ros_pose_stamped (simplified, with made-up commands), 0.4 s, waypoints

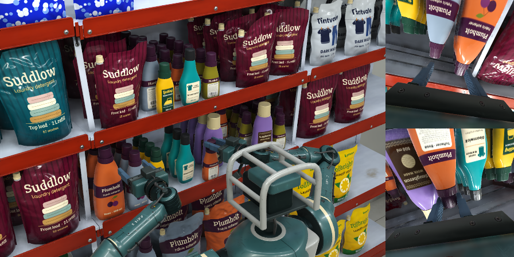R 480 -122 1194, 96 27 -5, -27 96 1, 31. L 399 237 1255, 100 0 0, 0 100 -1, 73. Base. Camera -830 854 2121, 73 -50 -47, -56 -83 0
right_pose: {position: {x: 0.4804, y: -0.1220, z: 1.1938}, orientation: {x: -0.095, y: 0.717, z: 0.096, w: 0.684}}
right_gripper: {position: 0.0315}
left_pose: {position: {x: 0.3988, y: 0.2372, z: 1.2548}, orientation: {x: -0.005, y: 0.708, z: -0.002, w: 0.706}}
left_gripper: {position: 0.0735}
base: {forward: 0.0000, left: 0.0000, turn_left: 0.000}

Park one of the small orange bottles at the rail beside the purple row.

right_pose: {position: {x: 0.4805, y: -0.1222, z: 1.1937}, orientation: {x: -0.095, y: 0.717, z: 0.096, w: 0.684}}
right_gripper: {position: 0.0625}
left_pose: {position: {x: 0.3988, y: 0.2372, z: 1.2549}, orientation: {x: -0.002, y: 0.707, z: -0.007, w: 0.707}}
base: {forward: 0.0002, left: -0.0004, turn_left: 0.000}
